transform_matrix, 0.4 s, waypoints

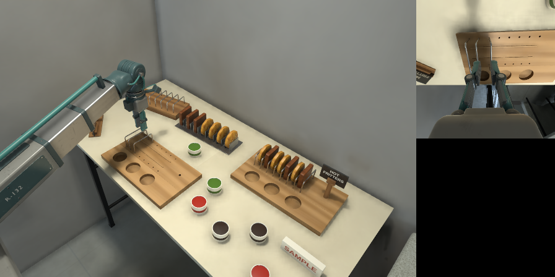R 708 170 905, 0 0 -100, 3 -100 0, 19. Base. Camera 224 -673 1636, 54 54 -65, 71 -71 0
matrix: 0.999 0.032 0.002 0.708 0.032 -0.999 0.000 0.170 0.002 0.000 -1.000 0.905; gripper: 0.019
base: 0.000 0.000 0.000

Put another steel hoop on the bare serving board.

matrix: 0.989 0.150 -0.001 0.834 0.150 -0.989 -0.004 0.291 -0.001 0.004 -1.000 0.910
